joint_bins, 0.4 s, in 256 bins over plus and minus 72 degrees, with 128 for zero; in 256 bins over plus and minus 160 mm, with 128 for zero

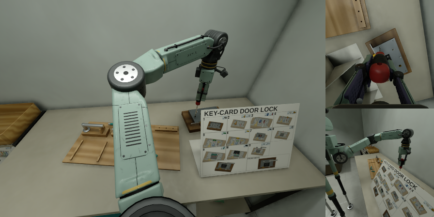R joints -15 112 87 78 -111 -98 -134, 737 -254 985, 0 0 -100, 93 -36 0, 30. Torso joints 618. Base. Camera 239 -9 1355, 74 -8 -66, -10 -99 0

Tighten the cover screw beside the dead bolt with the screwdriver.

127 124 123 130 133 124 217 45 128 128 128 128
